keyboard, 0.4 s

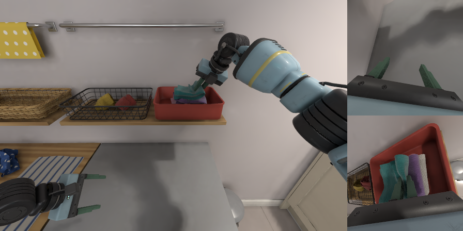R 108 190 565, -38 81 45, 91 42 2, 10. L -263 466 275, 48 71 52, 1 58 -81, 80. Base. Head 0 30. Camera 616, 0 50 87, 100 0 0

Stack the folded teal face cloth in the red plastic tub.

R> d3 f6 w1 l1 x5
